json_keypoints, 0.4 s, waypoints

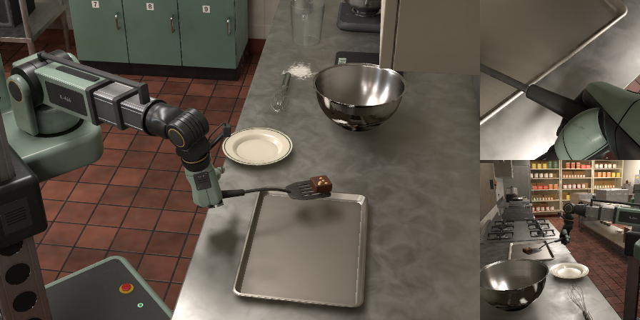R 237 -497 51, 42 51 -75, -26 -73 -64, 35, tips 46 -14 120, 19 32 90, 7 40 66, -10 38 57. Camera -497 -1685 1073, 47 69 -55, 82 -58 -2
{"arm": {"points": [186.8, -558.5, 141.7, 244.2, -477.5, 68.9, 229.9, -517.3, 34.0], "thumb": [45.6, -14.0, 119.6], "index": [19.4, 32.0, 90.5], "middle": [6.8, 39.8, 65.8], "ring": [-9.9, 38.0, 57.0]}}

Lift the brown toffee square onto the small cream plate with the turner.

{"arm": {"points": [201.0, -543.0, 143.8, 227.0, -446.8, 71.3, 227.2, -489.9, 35.8], "index": [19.1, 29.8, 88.7], "middle": [6.8, 44.5, 64.2], "ring": [-10.0, 38.3, 56.1]}}
